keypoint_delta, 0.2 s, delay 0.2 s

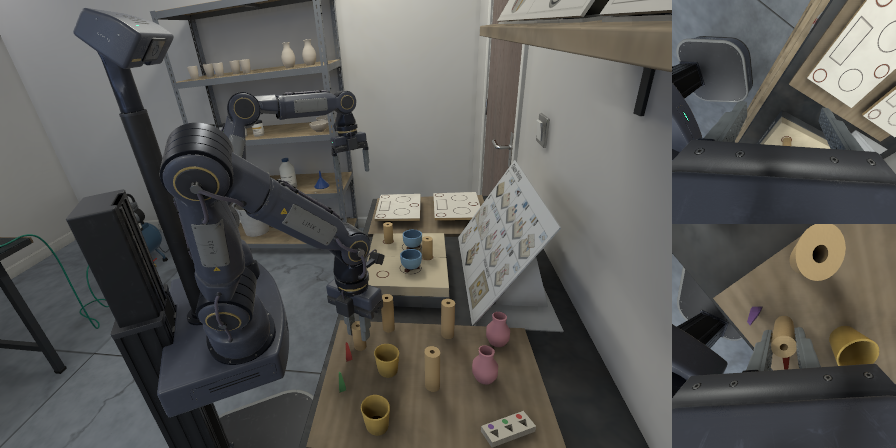R -20 579 624, 0 100 0, 80 0 -60, 26. L 8 407 1205, 3 99 -10, 96 0 27, 90. Base. Camera 644, -5 45 89, 99 12 0

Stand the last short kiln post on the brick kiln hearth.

R502445503507499495493499506 L500500500 B500500500
